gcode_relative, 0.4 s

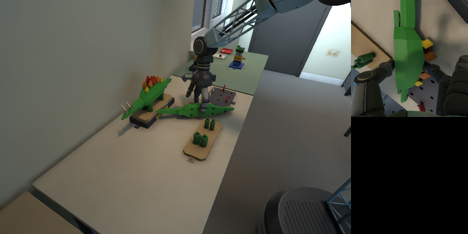R 767 -274 49, -1 20 -98, 31 -93 -20, 66, tips 0 -47 176, 30 122 160, 0 43 178, -30 125 157. Base. Camera 808 509 569, 8 -79 -61, -99 -12 2

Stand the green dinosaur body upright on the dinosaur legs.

G91 G1 X0.0 Y0.0 Z0.0 A0.0 B0.0 C0.0 S45.9
M100 (thumb) 0.0 46.6 -15.3
M100 (index) 0.0 -11.8 9.4
M100 (middle) 0.0 -59.4 -31.3
M100 (ring) 0.0 -9.3 7.1
